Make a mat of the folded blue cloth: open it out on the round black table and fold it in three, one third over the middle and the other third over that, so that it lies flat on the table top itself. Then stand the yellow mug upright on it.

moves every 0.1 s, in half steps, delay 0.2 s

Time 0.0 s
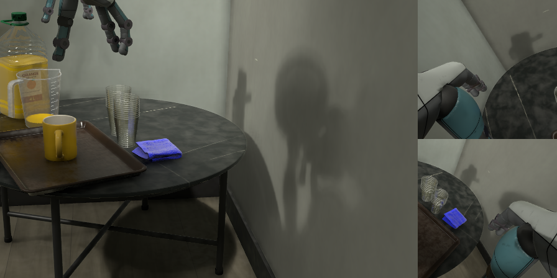C519 R444560564499600499572501569119t521486652i530630654m506630655e411449446 L403565707500600500428500431119t521514652i530370654m506370654e298579660

hold
Rt500503501i500497501m500496500 L499492497e494496513
R500500500t500507501i500493501m500493500 L496478495501500498500e484486530
Rt500510501i500490501m500490500 L491456492503500495500e477476549
Rt500511500i500490500m500489500 L487436487504500493500e479470556
Rt500510500i500490500m500489500 L483422482506500494500e497472541
Rt500501500i500501500m500499500 L485412480507500493500e512476525
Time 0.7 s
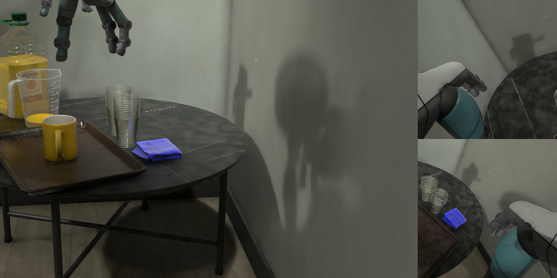C519 R444560564499600499572501569105t522495653i530620655m506621654e411449446 L401558705502600502428503431119t521514652i530370654m506370654e295576667

Rt500510501i500494500m500496500 L486414478506500492500
Rt500503500i500499500m500498500 L485418480504500493500
Rt500504500i500497500m500495500 L487434484505500496500
Rm500499500 L492454490504500498500
Rt500511500i500492500m500496500 L496476495501500498500
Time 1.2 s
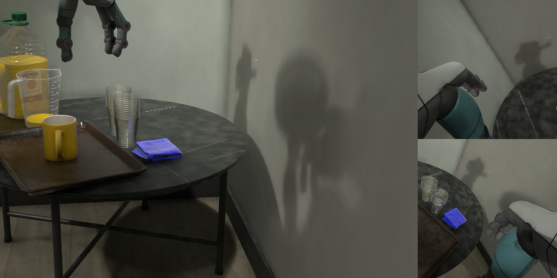C519 R443560564499600499572501569087t522506654i530613655m506613654e411449446 L398536700509599508428512431119t521514652i530370654m506370654e297570674

Rt500500499i500500499m500499500
Rt500499500i500501500m500499500
Rt500494500i500502500
L500500500
hold
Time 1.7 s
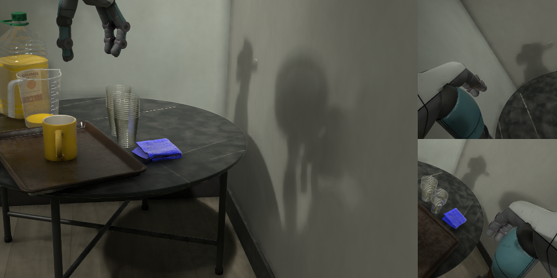C519 R444560564499600499572501569084t521507653i530612655m506610655e411449446 L397531699510599510429514431119t521514652i530370654m506370654e299568675

R503500499
R507502500500502500500
R512504501503506499500e501522491
R516506498503506499500e499532487
R518506498503506499500e499536487
R521508502504508498500e502542489
R524510504504510498500e506548492
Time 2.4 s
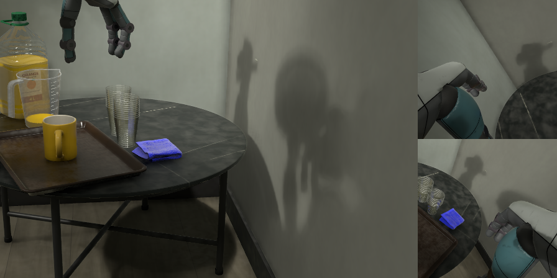C519 R446560564500600501574500567085t521505653i530611655m506610655e411453444 L397531699510599509429514431119t521514652i530370654m506370654e299568675

R527514506504512498500e507556490
R528516509503512499500e511562495
R527516513503510499500e511566498
R528518516506510499500e511570502
R528520523506512499500e514574504
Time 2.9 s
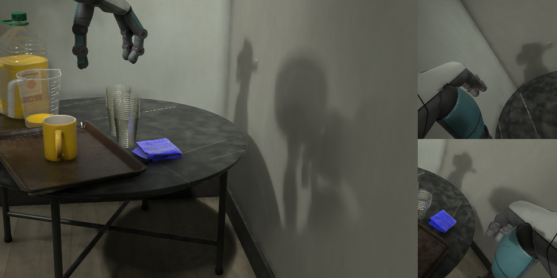C519 R453564566501600504580497560085t521505653i530611655m506610655e412467442 L397531699510599509429514431119t521514652i530370654m506370654e299568675

R526520530503512499500e519576518
R523522537503510499500
R523520544503508499500
R520518549503508499500e528570538
R518518556503508499500e530562544
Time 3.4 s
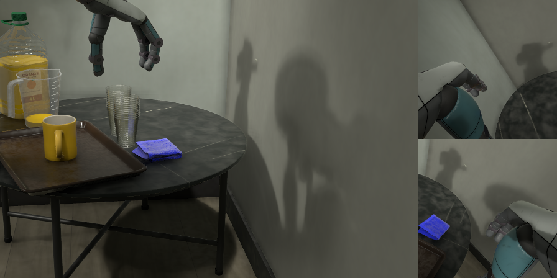C519 R460569573501600508586495551085t521505653i530611655m506610655e417487445 L397531699510599509429514431119t521514652i530370654m506370654e299568675

R517512567504506498500e534564557
R512512571501504498500e535558559
R509508569499504497500e534552561
R507500572e533546566
R503496574501502496500e531540569
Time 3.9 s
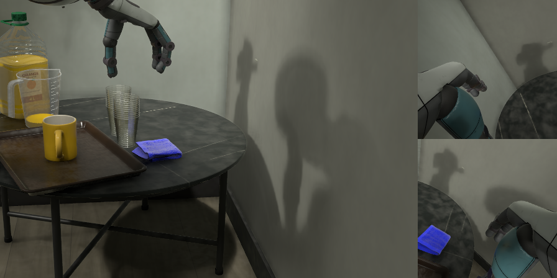C519 R464573589501600510589494546085t522505653i530611655m506610655e425504457 L397531699510599510429514431119t521514652i530370654m506370654e300568675

R504494573499502494500e531530569
R501492570e530522571
R500488568499500494500e526518566
R498484564499500494500e524512564
R497482558499500494500e522506561
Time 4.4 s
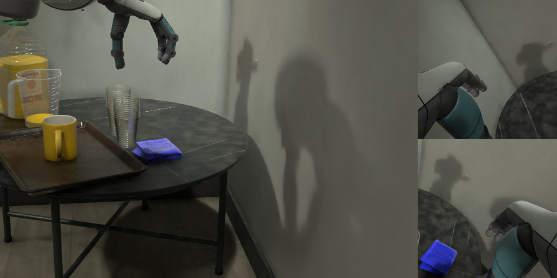C519 R466573609505600509590492544085t522505653i530611655m506610655e433514476 L397531699510599510429514431119t521514652i530370654m506370654e300568675

R498484554497500493500e519504554
R498484547497500493500e517500550
R497484541e514498541
R496488531499500497500e509498533
R496490524499500497500e508498524
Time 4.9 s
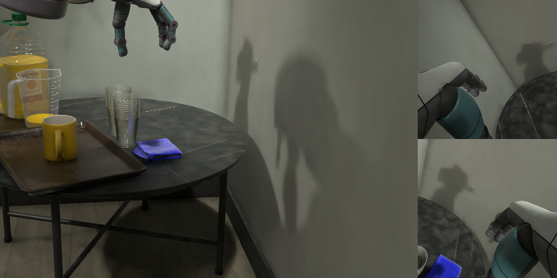C519 R465568624510599507589488544085t522505653i530611655m506610655e439516492 L397531699510599510429514431119t521514652i530370654m506370654e300568675

R498492518499498497500e505498518
hold
R501498503
R500500500
hold
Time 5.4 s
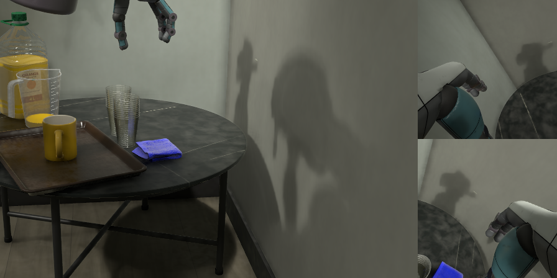C519 R465566630512599506588486545085t522505653i530611655m506610655e441515499 L397531699510599509429514431119t521514652i530370654m506370654e299568675

hold
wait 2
R500504500e497514501
R500506500e496524502
R500508500e496526502
R500506500e496526502 L500498500
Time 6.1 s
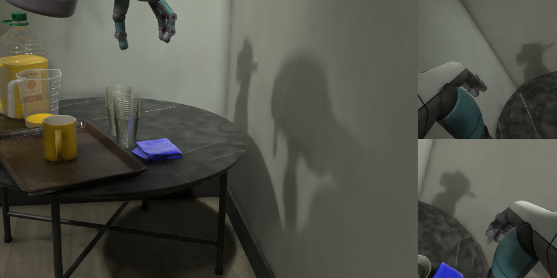C519 R465566630512599506588486545085t522505653i530611655m506610655e440516499 L397531699510599509429514431119t521514652i530370654m506370654e299568675

R498510499e496526502
R500512500e496526502
R500514500e496528502 Le507506507
R500514500e497532505
R500514500e498534503 Le512508508
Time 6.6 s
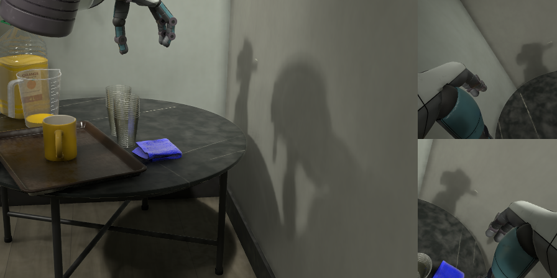C519 R465569630512599506588486545085t522505653i530611655m506610655e439524499 L397531699510599509429514431119t521514652i530370654m506370654e301569676

R500518500e498534503 Le512508508
R500518500e498534503 Le513508509
R500520500e498536503 Le516510508
R500522500e498538503 L501498498e516510508
R500522500e498538503 Le518510510
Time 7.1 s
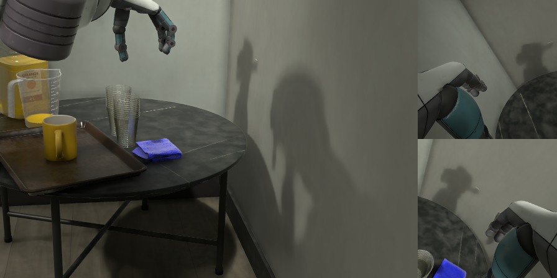C519 R465573630512599506588486545085t522505653i530611655m506610655e438533499 L397531699510599510429514431119t521514652i530370654m506370654e304571679

R500522500e499540504 Le517510511
R500524500e499542504 Le511508519
R500526500e499542504 Le493490550
R500526500e499542504 Le471474575
R500526500e499544504 Le473472573
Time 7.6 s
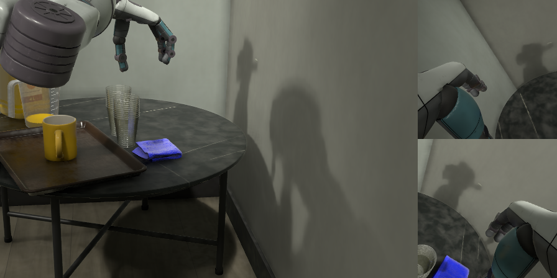C519 R465580630512599506588486545085t522505653i530611655m506610655e438544500 L397531699510599510429514431119t521514652i530370654m506370654e308574682

R500524500e499544504 Le481478560
R500528500e501544506 L500498500e484480552
R502528501e501544506 Le485478550
R500530500e499546504 Le489480545
R501528498e499546504 Le491482542
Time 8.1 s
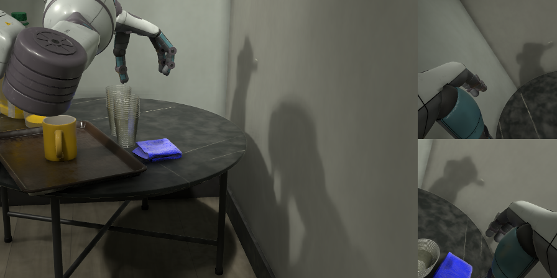C519 R465587630512599506588486545085t522505653i530611655m506610655e438556500 L397531699510599510429514431119t521514652i530370654m506370654e303567700

R500528500e499546504 Le492484538
R500528500e500546507 Le494486534
R500528500e500546507 Le495486533
R500528500e500546507 Le497488529
R500528500e500544507 L500500500e497488527
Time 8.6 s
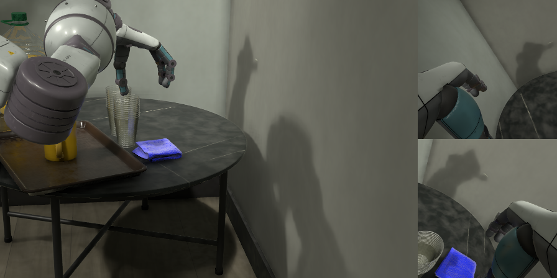C519 R465595630512599506588486545085t522505653i530611655m506610655e437568501 L397531699510599510429514431119t521514652i530370654m506370654e300562711

R500528500e498542506 Le496490524
R500528500e498542506 Le497490522
R500526500e498542506 Le498490521
R498528499e498540506 L500500500e499492519
R500526500e498538506 Le499494516
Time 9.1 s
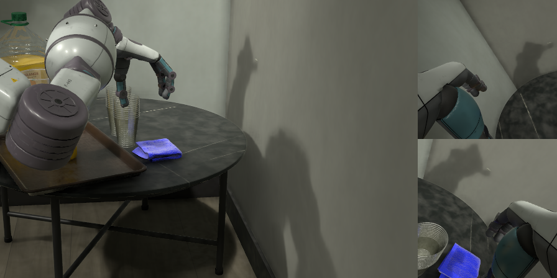C519 R465603630512599506588486545085t522505653i530611655m506610655e437580503 L397531699510599510429514431119t521514652i530370654m506370654e300558718

R500524500e498538506 Le500494514
R500522500e498536506 Le498494513
R500522500e497534505 L500500500e499496512
R500522500e496534507 Le499496509
R500522500e496532507 Le499496509
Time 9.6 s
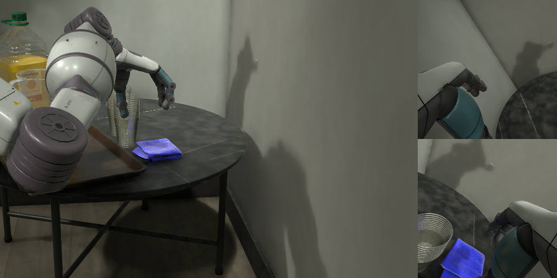C519 R465609630512599506588486545085t522505653i530611655m506610655e436591504 L397531699510599510429514431119t521514652i530370654m506370654e300556722

R500520500500502500500e497530505 Le500498507
R500518500e495528504 Le500500507
R500516500e495528504 Le499500504
R500516500e493526503 Le498498506
R500516500e492524504 Le497498505
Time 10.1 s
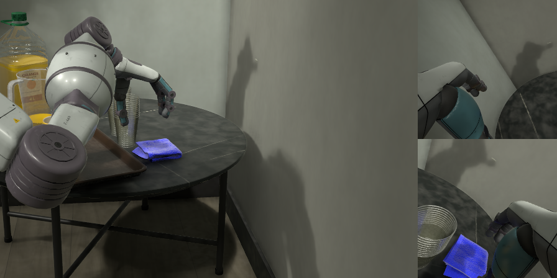C519 R465615630512599506589486544085t522505653i530611655m506610655e435599505 L397531699510599510429514431119t521514652i530370654m506370654e300555725

R500512500e492522504 Le498500503
R500510500e493520503 L500502500e498502503
R500512500e493520503 Le499502502
R500510500e493520503
R500508500e492518504
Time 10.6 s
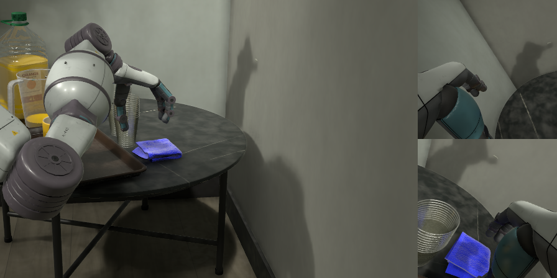C519 R465618630512599506589486544085t522505653i530611655m506610655e433606506 L397531699510599510429514431119t521514652i530370654m506370654e300554726

Re492516504
R500504500
Re493512503
hold
hold
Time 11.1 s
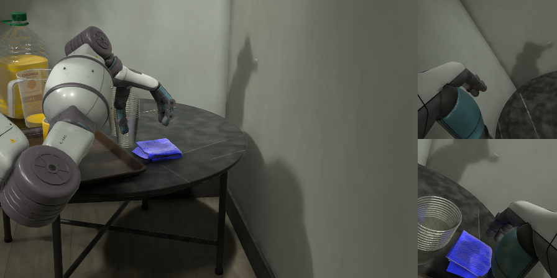C519 R465620630512599506589486544085t522505653i530611655m506610655e431610507 L397531699510599510429514431119t521514652i530370654m506370654e301554726

hold
R500500500
Re517474490
Re531450480
Re533442479
Re532440481
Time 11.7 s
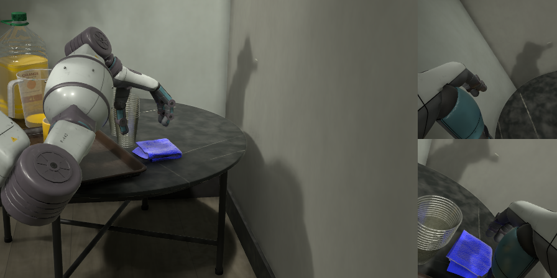C519 R465620630512599506589486544085t522505653i530611655m506610655e432609506 L397531699510599510429514431119t521514652i530370654m506370654e301554726

R500498500e529442481
Re527444485
Re525446488
Re522446488
Re520448492
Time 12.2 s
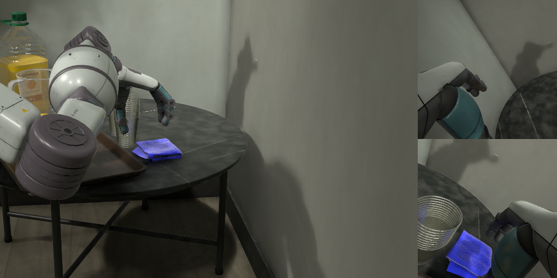C519 R465620630513599506589486544085t522505653i530611655m506610655e440593502 L397531699510599510429514431119t521514652i530370654m506370654e301554726

Re519450493
Re518452495
Re517452497
Re516452498
Re514454497
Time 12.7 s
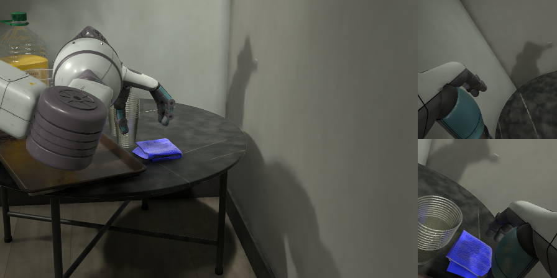C519 R465620630512599506589486544085t522505653i530611655m506610655e446579500 L397531699510599510429514431119t521514652i530370654m506370654e301554726

R500500500500498500500e512458501
R502500501e512458501
Re512456501
Re509462504
R500498500e508464506
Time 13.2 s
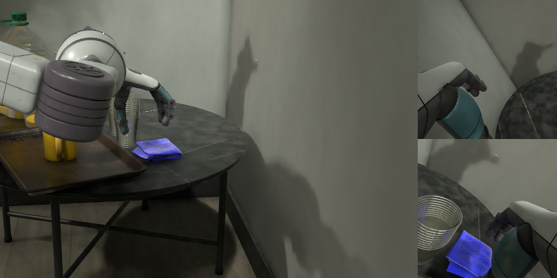C519 R465620630513599506588486545085t522505653i530611655m506610655e450567500 L397531699510599510429514431119t521514652i530370654m506370654e301554726

Re508460506
R500498500e508458506
Re508460503
Re506470506
hold
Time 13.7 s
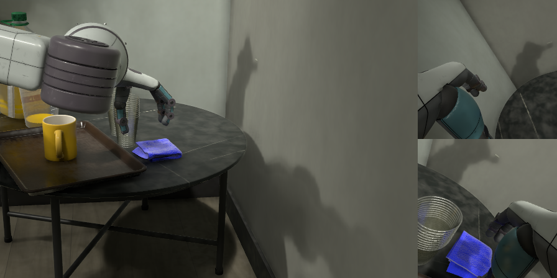C519 R465620630513599506588486545085t522505653i530611655m506610655e452556501 L397531699510599510429514431119t521514652i530370654m506370654e301554726

hold
hold
R501506503501500498500t500501500i500499500m500498500
R501512506t500505500i500496500m500494500
R502520508501500498500t500508500i500492500m500491500
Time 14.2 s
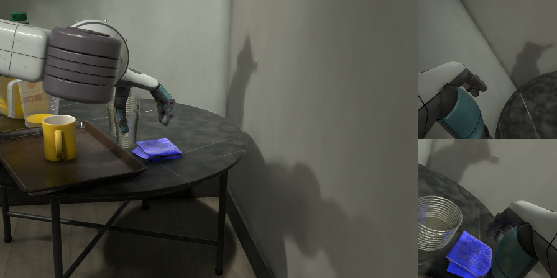C519 R465620630512599506588486545085t522505653i530611655m506610655e453553501 L397531699510599510429514431119t521514652i530370654m506370654e301554726

R501526510502500497500t500511500i500490500m500490500
R499528512501500496500t500510500i500489500m500489500e504508512
R501528513502500494500t500510500i500489500m500489500
R501528513t500509500i500495500m500495500
R502528511502500497500t500502500i500495500m500496500
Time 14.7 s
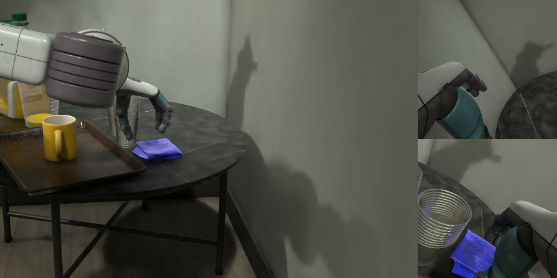C519 R465626633515599507588483545059t522518654i530598655m506596655e453555504 L397531699510599510429514431119t521514652i530370654m506370654e301554726

R502528508502500497500t500502500i500496500
R498528506502500497500i500497500
R497526505t500510498i500493498m500496499
R496524502t500502500i500500499m500499500
R498522499i500501500e501504503
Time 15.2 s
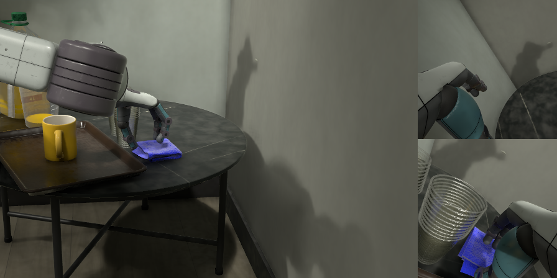C519 R465634635518598509587480544047t522524654i530590655m506591655e454560507 L397531699510599510429514431119t521514652i530370654m506370654e301554726

R499520497e501500503
R498514499t500499500m500501500
R498508499
hold
Rt500499500m500501500
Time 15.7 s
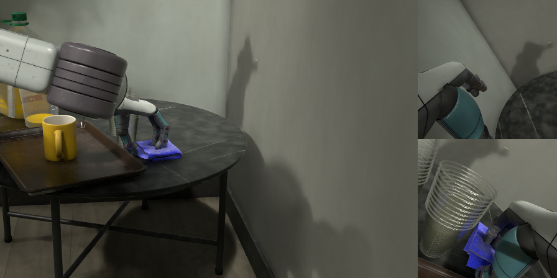C519 R465638635519598509587479544043t521526653i530590654m506590654e454561508 L397531699510599510429514431119t521514652i530370654m506370654e301554726

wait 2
R503506499501500496500t500503500i500497500m500497500
R506504502503500492500t500504500i500495500m500495500
R508504503502500497500
R506504502499500502500t500504500i500495500m500495500
R506500502498500503500t500503500i500495500m500495500
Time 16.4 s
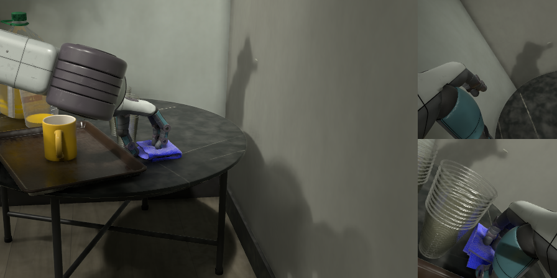C519 R465638636521597511587476544038t521529653i530587654m506587654e453562508 L397531699510599510429514431119t521514652i530370654m506370654e301554726

R508498503497500505500t500503500i500495500
R507498504496500509500t500503500i500495500m500495500
R507498504495500511500t500504500i500495500m500495500
R508498503494500508500t500504500i500495500
R505498503497500505500t500504500i500495500m500495500
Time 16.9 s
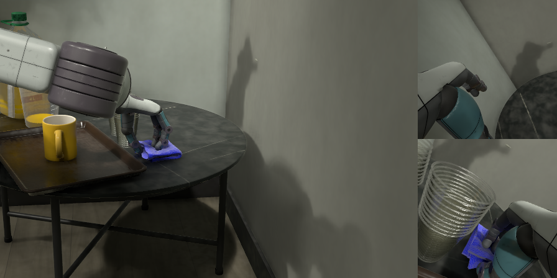C519 R467638636515599508588483545027t522533653i530580655m506580654e454561509 L397531699510599510429514431119t521514652i530370654m506370654e301554726

R503498502499500504500t500504500i500495500m500495500
R503500502499500504500t500504500i500494500m500495500
R504500501t500504500i500494500m500495500
R503500502499500502500t500504500i500494500m500495500
Rt500505500i500493499m500495500
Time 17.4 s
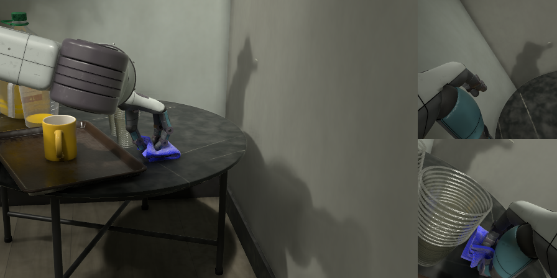C519 R468637637511599505589488545014t522539653i530573655m506573655e454560510 L397531699510599510429514431119t521514652i530370654m506370654e301554726

R500502500t500506500i500492499m500495500
Rt500507500i500492499m500494500
R500502500t500503499i500498499m500494499
R502498501498500503500m500493499
R505492503496500507500t501511497i500493498m500497498
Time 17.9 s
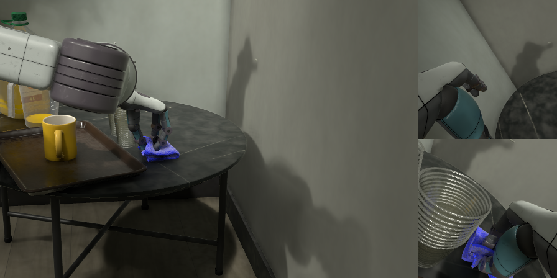C519 R468637637510599505589489545007t520540655i530567656m506568656e454559510 L397531699510599510429514431119t521514652i530370654m506370654e301554726

R513480506496500509500t503522494i499485495m500494496
R520470509496500509500t504531490i499479492m501492495e506476509
R525466512496500509500t504534488i499479491m501490495
R524466514496500507500
R524474511498500503500
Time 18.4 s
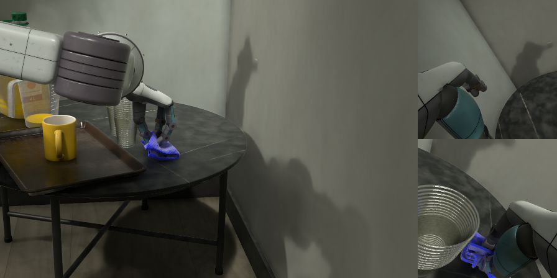C519 R471633639503600502589496545003t521542654i530565655m506565655e455556512 L397531699510599510429514431119t521514652i530370654m506370654e301554726

R517482507499500502500i501478491
R508492503
R502498501
Rt505533487m500489495
R500500500
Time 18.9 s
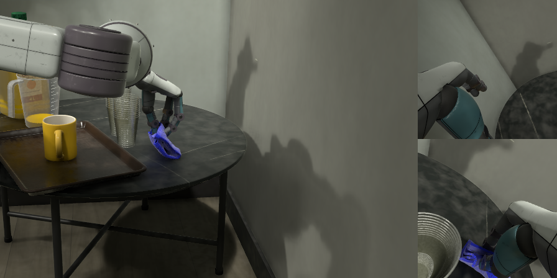C519 R476627641500600500589500545002t520542654i529564655m506565655e456554514 L397531699510599510429514431119t521514652i530370654m506370654e301554726

hold
R494504498501500498500
R486510493502500497500t505534487i499478490
R479520488503500495500
R475524488503500492500
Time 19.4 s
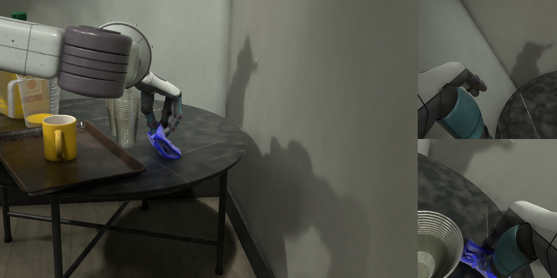C519 R475628640501600500589499545002t520542654i530564655m505564655e456554514 L397531699510599510429514431119t521514652i530370654m506370654e301554726

R475528488503500492500
R479528488e497508493
R487520494501500498500
R494512498
hold
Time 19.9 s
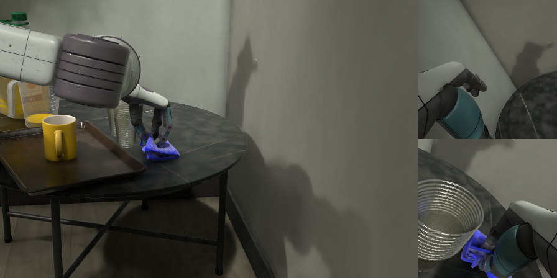C519 R469635637506600503589493545002t520542654i530564655m505564655e455557511 L397531699510599510429514431119t521514652i530370654m506370654e301554726

hold
R500500500
hold
Rt505533487i499479491
Rt503522492i500490495m501499497
Rt502500498i500512501m501513500
Rt501485499i500522500m501518500
Rt501480500i499521500m500522500
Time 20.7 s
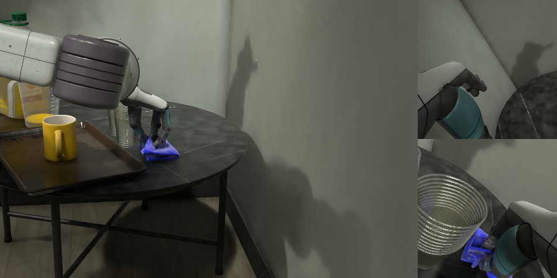C519 R468636637507600503589493545003t520543654i530566655m505567654e455558511 L397531699510599510429514431119t521514652i530370654m506370654e301554726

Rt501482500i500519498m500516500
Rt500493500i500508499m500508500
Rt500499500i500502499
Rt500501500i500499500
R498498499
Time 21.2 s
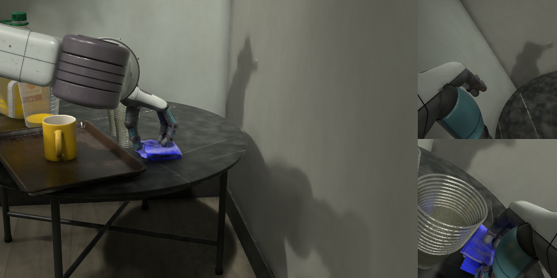C519 R469636637507600503589493545046t521525653i530591654m506590654e455558511 L397531699510599510429514431119t521514652i530370654m506370654e301554726

R498496499t500501500
R497490498
R492486497
R491482496501500498500
R491480496503500495500
R492478494504500491500
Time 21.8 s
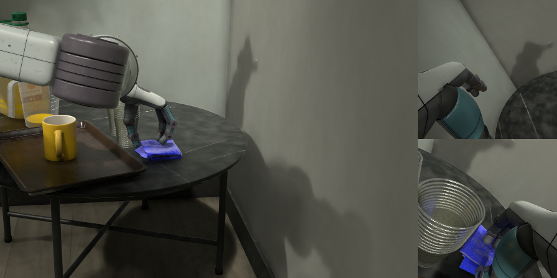C519 R467633637507600503589493545045t522526653i530590654m506590654e455557510 L397531699510599510429514431119t521514652i530370654m506370654e301554726

R492478494505500489500
R495484497504500491500
R496490499503500492500
R497496501
hold
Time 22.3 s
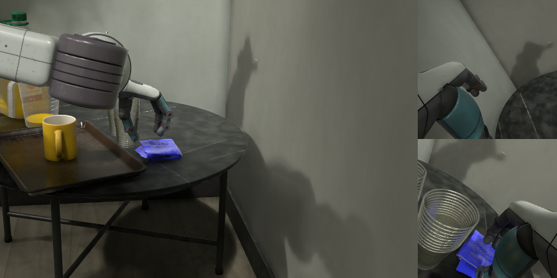C519 R466628636515599507588483545045t522526653i530590654m506590654e454557507 L397531699510599510429514431119t521514652i530370654m506370654e301554726

hold
R500510500500504500500e503496507
R499520502501506498500
R499532502502508497500
R499540502502512497500
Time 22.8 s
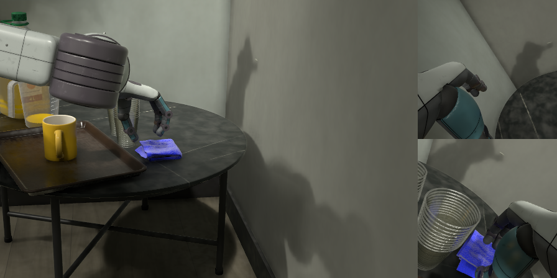C519 R465629636516598507589482543045t522526653i530590654m506590654e454557508 L397531699510599510429514431119t521514652i530370654m506370654e301554726

R499538502501510498500
R499530502
R500520500
R500510500
R500504500
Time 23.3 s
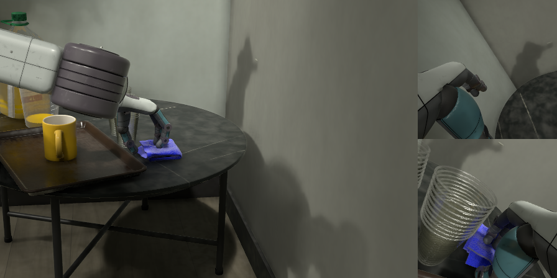C519 R465638636519598507591480537045t522526653i530590654m506590654e454562512 L397531699510599510429514431119t521514652i530370654m506370654e301554726

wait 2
R503504499501500496500t500503500i500497500m500497500
R504504501502500494500t500506500i500494500m500493500
R506504502t500510500i500491500m500491500
R508502503499500502500t500511500i500490500m500489500
R508498503496500509500t500504499i500497499m500498499e504486505
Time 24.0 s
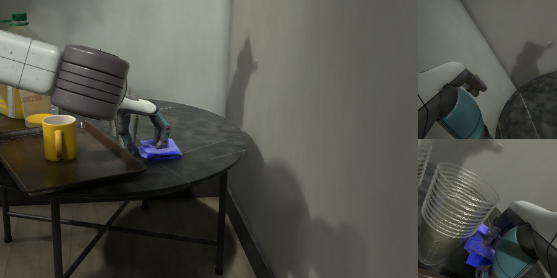C519 R466638636521597508590478537040t522528653i530588654m506588654e454563512 L397531699510599510429514431119t521514652i530370654m506370654e301554726

R508494503494500516500t501514496i500491497m500495498
R509494504494500520500t502523492i500485495m500492497
R509496504494500520500t502524492i500484495m500491497
R505498503494500513500t502516495i500489497
R503498502497500505500i500489497m500495499
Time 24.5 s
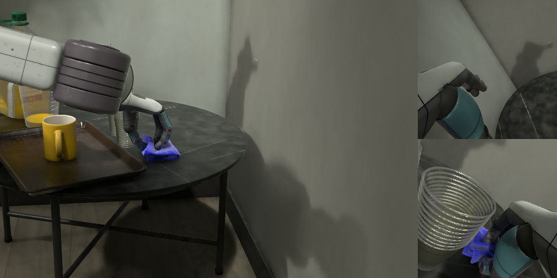C519 R468638637511599504592488537010t522546650i530575652m506577653e455560513 L397531699510599510429514431119t521514652i530370654m506370654e301554726

R502498501499500502500t502515495i500488497
Rt502513496
R500500500t501510497i499491498m500496500
Rt501506499i499494499m500497500
Rt500503500i499496499m500498500
